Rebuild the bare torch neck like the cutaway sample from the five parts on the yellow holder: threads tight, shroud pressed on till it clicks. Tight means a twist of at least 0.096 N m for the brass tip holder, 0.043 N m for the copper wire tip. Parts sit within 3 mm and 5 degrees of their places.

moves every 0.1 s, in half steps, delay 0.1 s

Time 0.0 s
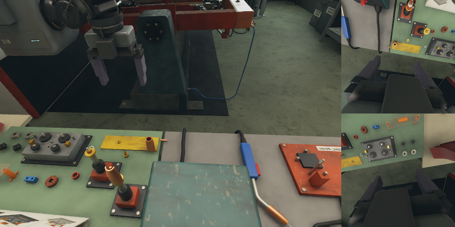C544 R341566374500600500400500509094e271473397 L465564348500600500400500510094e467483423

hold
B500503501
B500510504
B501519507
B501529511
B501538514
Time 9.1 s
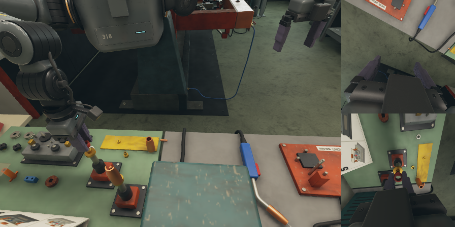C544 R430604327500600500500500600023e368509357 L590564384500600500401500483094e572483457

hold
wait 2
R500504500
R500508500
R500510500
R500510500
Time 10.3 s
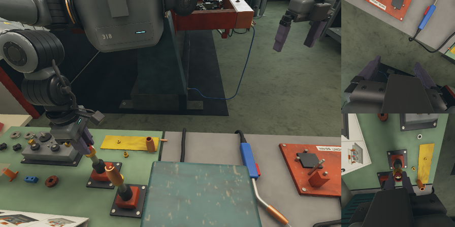C544 R430608327500600500500500600023e368511356 L590564384500600500401500483094e572483457

hold
R500506500
R500510500
R500512500
R500510500
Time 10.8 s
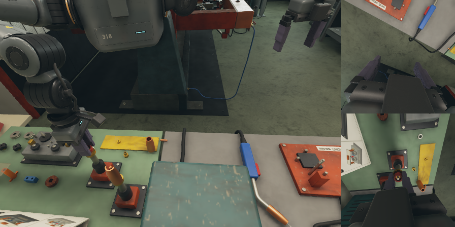C544 R430610327500600500500500600023e368512356 L590564384500600500401500483094e572483457

R500506500
hold
hold
R500500500500500500515
R500500500500500500514
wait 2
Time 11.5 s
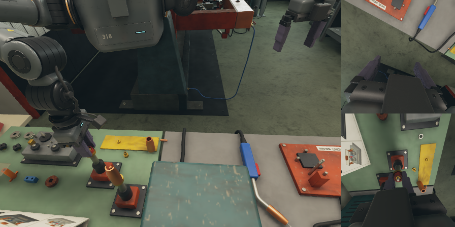C544 R430611327500600500500500600030e368513355 L590564384500600500401500483094e572483457

hold
hold
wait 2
R500484500500492500500
R503468503500484500500
R514466515500474500500
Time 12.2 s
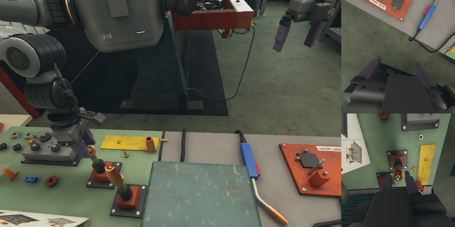C544 R431607327500600500494500600037e368510356 L590564384500600500401500483094e572483457

R525478531500462500500
R536512545500450500500
R543546550500440500500e535506490
R541566547500438500500e540514486
R534572543500438500500
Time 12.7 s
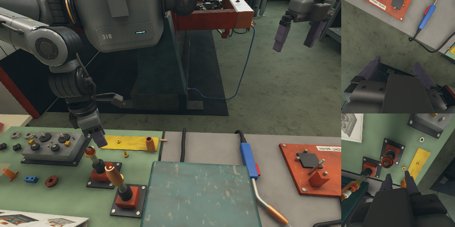C544 R440613339500600500447500585037e376510355 L590564385500600500401500483094e572483457

R530578537500438500500
R525580531501440498500
R518576521501450498500
R511568512500462500500
R504552506500474500500
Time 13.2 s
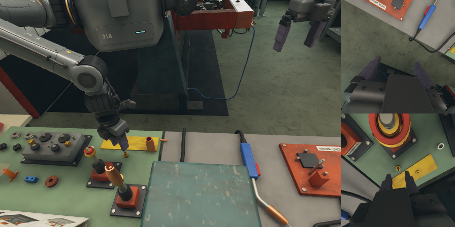C544 R446634346500600500412500548037e387520351 L590564384500600500401500483094e572483457

R501534503500484500500
R500516500500492500500
R500504500
hold
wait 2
R500518500500506500500
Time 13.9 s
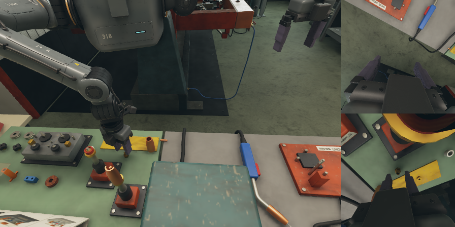C544 R446639347500600500409500541037e388523350 L590564384500600500401500483094e572483457

R499536497500510500500
R501538498500508500500
R500530500
R500520500
R500512500
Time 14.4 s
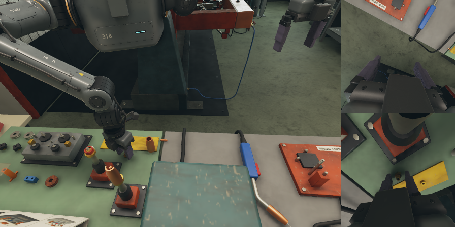C544 R446647346500600500411500546037e390529349 L590564384500600500401500483094e572483457

R500506500
hold
hold
R500500500500500500472
hold
hold
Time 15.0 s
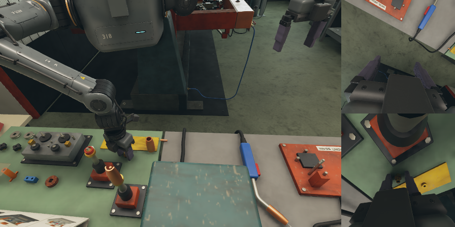C544 R446648347500600500411500546037e390530349 L590564384500600500401500483094e572483457

hold
hold
hold
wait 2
R500490500500502500500
R500478500500504500500
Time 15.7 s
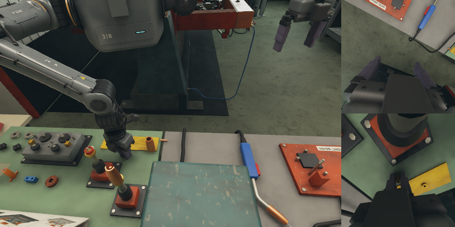C544 R446648347500600500411500546016e390530349 L590564384500600500401500483094e572483457

R499460496500506500500
R496444492500508500500
R486428485500512500500
R480418479500516500500
R474414470502518501500e463442517
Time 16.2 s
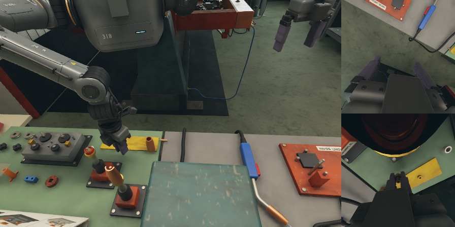C544 R444633344500600500416501554016e383519351 L590564385500600500401500483094e572483457

R471412465502518501500
R468414462500520500500
R466420462500520500500
R467428460500516500500
R469440460499514502500
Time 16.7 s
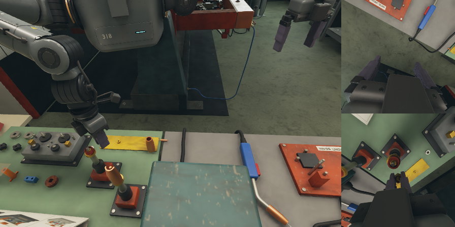C544 R436609334501600500427501568016e372506357 L590564384500600500401500483094e572483457

R473464468501510503500
R478488476502508501500
R488504486
R497510495
hold
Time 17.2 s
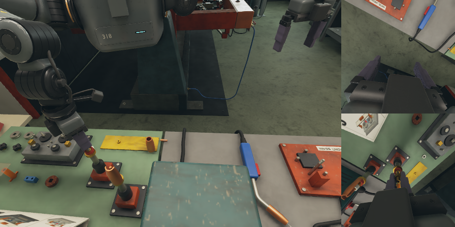C544 R430603327500600500432500573016e369505358 L590564384500600500401500483094e572483457

hold
hold
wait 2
R500504500
R500508500
R500508500
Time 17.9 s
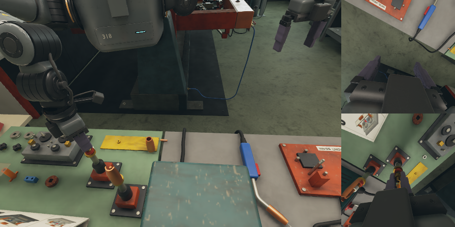C544 R430605327500600500432500573016e369505358 L590564384500600500401500483094e572483457

R500506500
R500506500
R500506500
R498504499
R500504500
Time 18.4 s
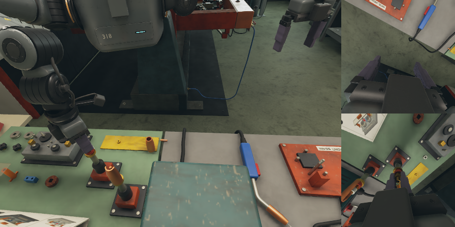C544 R430606327500600500432500573016e370506358 L590564384500600500401500483094e572483457

R500504500
hold
R500504500
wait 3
R500504500500508500500
R500504500499548502500
R500504500499590502500
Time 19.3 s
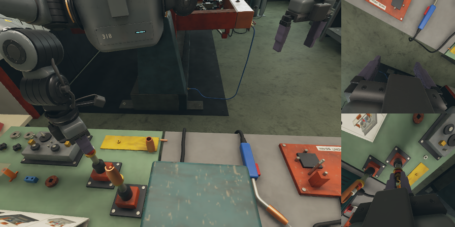C544 R430607327500600500438500578016e369507357 L590564384500600500401500483094e572483457

R500504500500608500500e491520495
R500504500498614499500
R500504500498614499500
R500504500500614500500
R500504500500614500500e497510497
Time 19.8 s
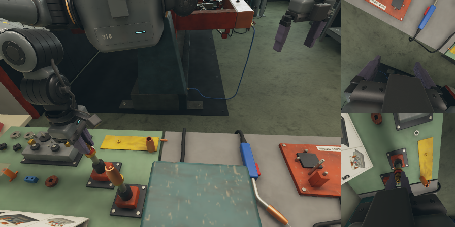C544 R430607327500600500536500593016e367514355 L590564384500600500401500483094e572483457

R500504500500614500500e500498500
R499504502500612500500
R499504502500612500500e500500500
R499504502500614500500e502496501
R500504500500614500500e498504499
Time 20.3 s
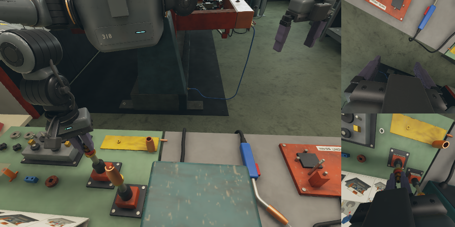C544 R430607327500600500597500523016e367513355 L590564384500600500401500483094e572483457

R500504500500612500500e502500501
R500504500500612500500
R500504500500612500500e498502499
R500504500500614500500e502496501
R500504500500614500500
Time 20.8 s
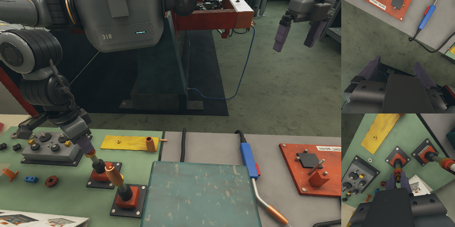C544 R430607327500600500558500418016e367513356 L590564384500600500401500483094e572483457

R500502500500612500500e500500500
R500502500500612500500
R500502500500612500500e502496501
R500502500500612500500e502494501
R500502500500610500500
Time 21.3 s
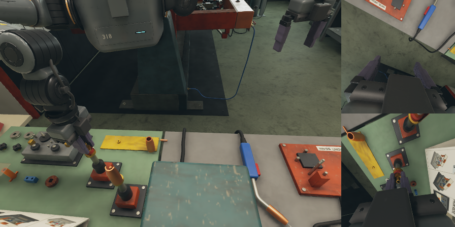C544 R430607327500600500455500411016e367513356 L590564384500600500401500483094e572483457

R500500500500598500500e500500500
R500500500500580500515e503490503
R500500500500546500510
hold
R500500500500502500500
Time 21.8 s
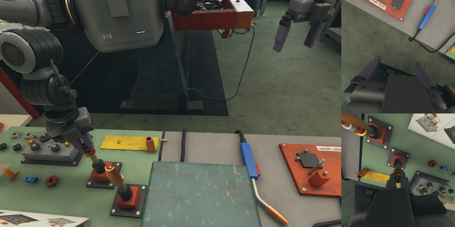C544 R430607327500600500408500460016e367513356 L590564384500600500401500483094e572483457

hold
hold
hold
hold
R500500500500450500500
R500500500500400500500e509478505
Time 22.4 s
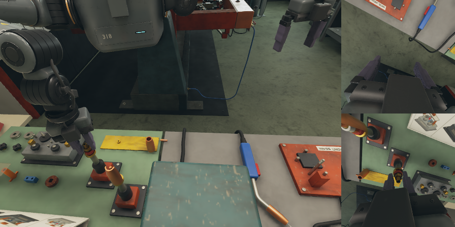C544 R430607327500600500410500456026e367513356 L590564384500600500401500483094e572483457

R500500500500386500500
R500500500500384500500
R499500502500384500500e512474508
R500500500500384500500
R500500500500384500500
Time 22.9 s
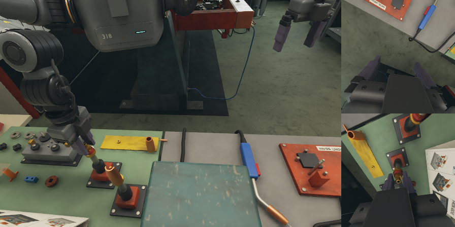C544 R430607327500600500499500400026e370506358 L590564384500600500401500483094e572483457

R500500500500384500500e508490502
R500500500500384500500
R500500500500386500500e498502499
R500500500500386500500
R500500500500384500500e498504499
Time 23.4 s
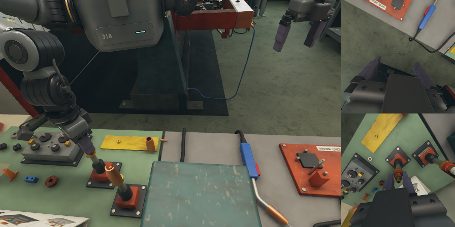C544 R430607327500600500589500455026e371504358 L590564384500600500401500483094e572483457

R500500500500384500500
R500500500500384500500e496502499
R500498500500384500500
R500500500500384500500e499498502
R500500500500384500500
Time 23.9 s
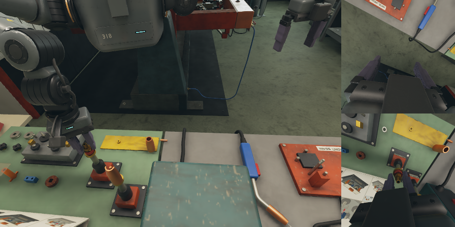C544 R430607327500600500579500561026e371504358 L590564384500600500401500483094e572483457

R500500500500384500500e498502499
R501500498500384500500
R500502500500386500500e496504499
R500498500500384500500e496504499
R498500499502386501500e498504499
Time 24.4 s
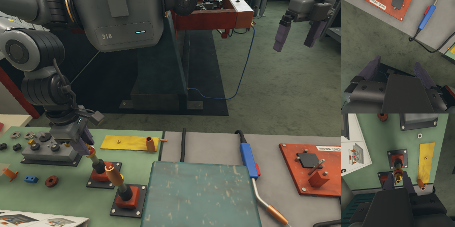C544 R430607327500600500480500598026e371504358 L590564384500600500401500483094e572483457

R501500498502400501500e498502499
R502500501500420500483
R500500500500452500500
hold
hold
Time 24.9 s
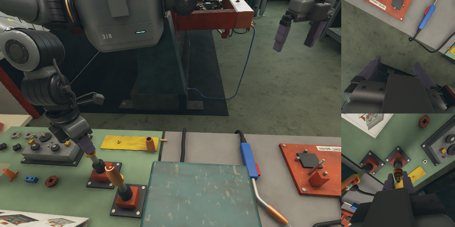C544 R430607327500600500420500560017e371504358 L590564384500600500401500483094e572483457

hold
hold
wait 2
R500500500500550500500
R500500500500600500500
R500500500500614500500
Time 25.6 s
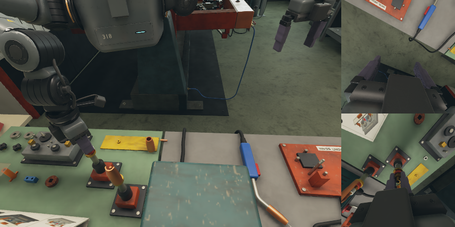C544 R430607327500600500448500586016e370506357 L590564384500600500401500483094e572483457

R500500500500614500500
R500500500500616500500e489520494
R500500500500616500500
R500500500500616500500
R500500500500616500500e493518496
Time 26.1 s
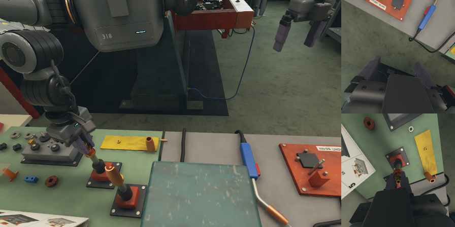C544 R430607327500600500554500584016e367513356 L590564384500600500401500483094e572483457

R500500500500614500500e497498501
R500500500500616500500
R500500500500616500500e500502500
R500500500500616500500e504494501
R500500500499616502500e500498500
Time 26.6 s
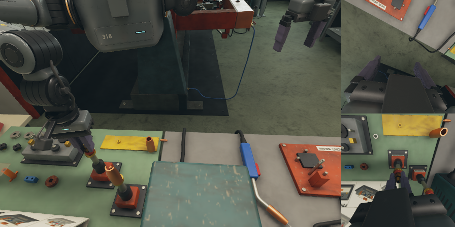C544 R430607327500600500599500488016e367513356 L590564385500600500401500483094e572483457

R500500500500616500500e502496501
R500500500500616500500
R500500500500616500500e502498501
R500500500500616500500e504494501
R500500500500614500500
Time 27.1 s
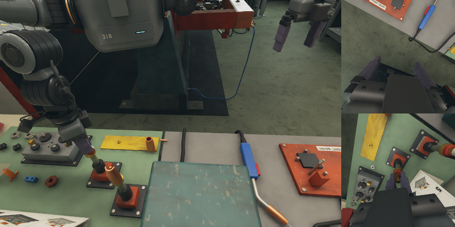C544 R430607327500600500532500405016e367513356 L590564384500600500401500483094e572483457

R500500500500616500500e500500500
R500500500500616500500
R500500500500616500500e502496501
R500500500500614500500e504492501
R500500500500600500500
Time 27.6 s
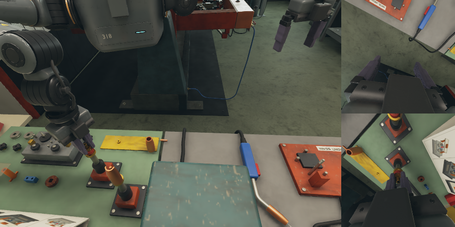C544 R430607327500600500438500422016e367514355 L590564384500600500401500483094e572483457

R500500500500582500515
R500500500500548500510
hold
hold
hold
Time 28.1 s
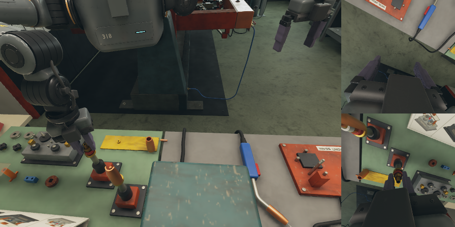C544 R430607327500600500408500461026e366516355 L590564384500600500401500483094e572483457

R499500502500500500500
hold
R500500500
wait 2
R500500500500450500500e505486504
R500500500500400500500
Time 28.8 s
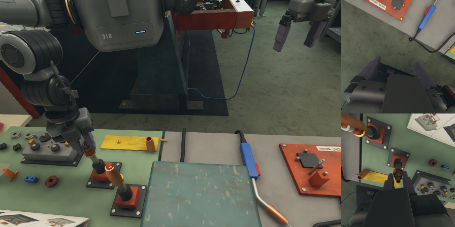C544 R430607327500600500415500447026e367514355 L590564384500600500401500483094e572483457

R500498500500386500500
R500500500500384500500e509476505
R500500500500384500500
R500500500500386500500e512474508
R500500500500384500500
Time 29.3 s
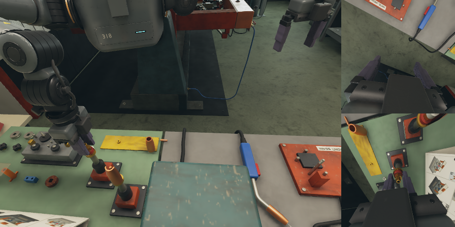C544 R430607327500600500510500400026e369508357 L590564384500600500401500483094e572483457

R500498500500384500500
R500500500500384500500
R500500500500384500500e506492502
R500500500500384500500e500500500
R500500500500386500500e498502499
